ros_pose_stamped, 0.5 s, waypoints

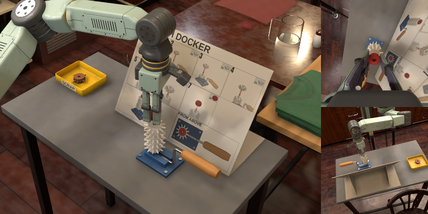R 573 -342 983, 0 1 -100, 98 17 0, 28. Camera -169 -798 1723, 66 39 -64, 52 -85 1
pose: {position: {x: 0.5727, y: -0.3416, z: 0.9828}, orientation: {x: -0.642, y: -0.766, z: -0.002, w: 0.002}}
gripper: {position: 0.0275}

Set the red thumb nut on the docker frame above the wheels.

pose: {position: {x: 0.5726, y: -0.3416, z: 0.9711}, orientation: {x: -0.642, y: -0.766, z: -0.002, w: 0.002}}
gripper: {position: 0.0229}
